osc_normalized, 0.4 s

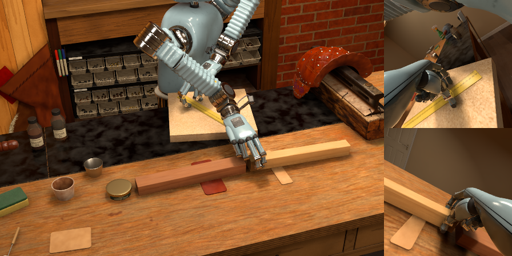R 533 -469 954, 28 0 -96, 68 -71 20, 35, tips 16 64 127, 25 116 128, 6 115 127, -10 64 58, -22 63 51. L 183 -237 967, 3 -4 -100, 34 94 -3, 46, tips 16 -58 128, 26 -120 128, 7 -120 127, -9 -63 71, -21 -60 61. Camera 1021 -1710 1927, -42 73 -54, 87 48 -3

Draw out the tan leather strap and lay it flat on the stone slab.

[0.000, 0.000, 0.000, 0.000, 0.000, 0.000, 0.63, 0.000, 0.000, 0.000, 0.000, 0.000, 0.000, 0.000, 0.000, 0.000, 0.000, 0.000, 0.000, 0.000, 0.000, 0.000, 0.019, 0.004, 0.267, 0.000, 0.000, 0.014, -0.02, -0.006, 0.026, 0.000, 0.000, -0.029, 0.000, 0.000, -0.035, 0.000, 0.000, 0.000, 0.000, 0.000, 0.000, 0.000]
